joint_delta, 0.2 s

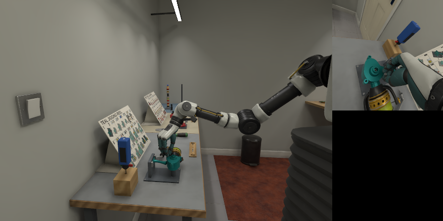R joints 35 24 73 46 -77 -35, 594 -341 906, 3 7 -100, 86 50 6, 2, tips 15 38 125, 24 55 126, 7 53 125, -10 41 63, -21 39 57. Torso joints 390. Base. Camera 699 507 1300, -12 -97 -21, -99 12 -2

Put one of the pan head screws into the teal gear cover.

R500500500500500500503t500498500i500502500m500502500r500500500l500500500 B500500500
